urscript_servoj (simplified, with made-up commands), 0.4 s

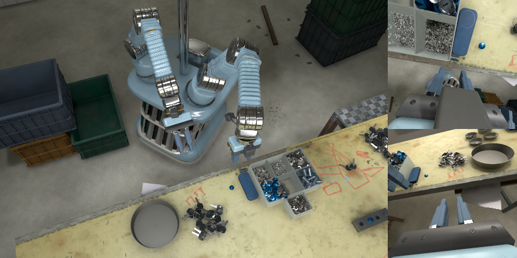R joints -70 46 -26 73 14 25 170, 495 338 45, 51 64 -57, 78 -62 0, 24. L joints 28 9 6 68 -21 91 25, 426 516 45, 4 5 -100, 78 -63 0, 38. Torso joints 230. Camera 942 622 1028, -46 -26 -85, -51 86 1
right: servoj([-1.2273, 0.8025, -0.4546, 1.2793, 0.2386, 0.4283, 2.9719])
right: rq_move(191)
left: servoj([0.4974, 0.1524, 0.0962, 1.1872, -0.3647, 1.5910, 0.4341])
left: rq_move(152)
set_torso([0.230])

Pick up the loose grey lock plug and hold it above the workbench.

right: servoj([-1.2285, 0.7991, -0.4555, 1.2811, 0.2380, 0.4300, 2.9719])
left: servoj([0.4989, 0.1535, 0.0951, 1.1868, -0.3634, 1.5902, 0.4324])
left: rq_move(160)
